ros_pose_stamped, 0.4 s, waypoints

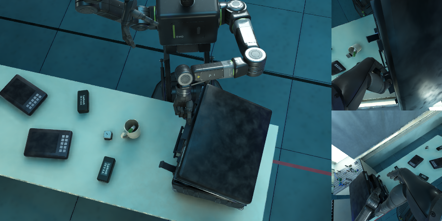R 321 -176 791, 46 62 -64, 48 -77 -41, 96, tips 15 -12 123, 21 106 124, 4 106 125, -13 107 122, -28 104 102. L 530 -22 416, 92 7 -38, 36 16 92, 0, tips 16 -38 122, 16 -61 125, 7 -45 63, -10 -43 56, -22 -42 51. Camera 1208 -51 2073, -41 -4 -91, 3 100 -5
right_pose: {position: {x: 0.3209, y: -0.1763, z: 0.7908}, orientation: {x: -0.888, y: -0.171, z: -0.312, w: 0.290}}
right_gripper: {position: 0.0960}
right_thumb: {thumb_x: 0.0149, thumb_y: -0.0120, thumb_z: 0.1231}
right_index: {index_x: 0.0211, index_y: 0.1056, index_z: 0.1242}
right_middle: {middle_x: 0.0039, middle_y: 0.1063, middle_z: 0.1253}
right_ring: {ring_x: -0.0126, ring_y: 0.1067, ring_z: 0.1216}
right_little: {little_x: -0.0282, little_y: 0.1043, little_z: 0.1022}
left_pose: {position: {x: 0.5302, y: -0.0220, z: 0.4163}, orientation: {x: 0.524, y: 0.644, z: 0.384, w: 0.405}}
left_gripper: {position: 0.0000}
left_thumb: {thumb_x: 0.0164, thumb_y: -0.0384, thumb_z: 0.1224}
left_index: {index_x: 0.0163, index_y: -0.0608, index_z: 0.1250}
left_middle: {middle_x: 0.0068, middle_y: -0.0446, middle_z: 0.0631}
left_ring: {ring_x: -0.0104, ring_y: -0.0427, ring_z: 0.0559}
left_little: {little_x: -0.0220, little_y: -0.0423, little_z: 0.0507}

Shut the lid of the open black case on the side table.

right_pose: {position: {x: 0.3212, y: -0.1764, z: 0.7908}, orientation: {x: -0.888, y: -0.172, z: -0.312, w: 0.290}}
left_pose: {position: {x: 0.5239, y: -0.0400, z: 0.3485}, orientation: {x: 0.579, y: 0.600, z: 0.421, w: 0.356}}
left_thumb: {thumb_x: 0.0157, thumb_y: -0.0428, thumb_z: 0.1209}
left_index: {index_x: 0.0181, index_y: -0.0479, index_z: 0.1205}
left_middle: {middle_x: 0.0067, middle_y: -0.0446, middle_z: 0.0631}
left_ring: {ring_x: -0.0106, ring_y: -0.0430, ring_z: 0.0558}
left_little: {little_x: -0.0216, little_y: -0.0423, little_z: 0.0506}
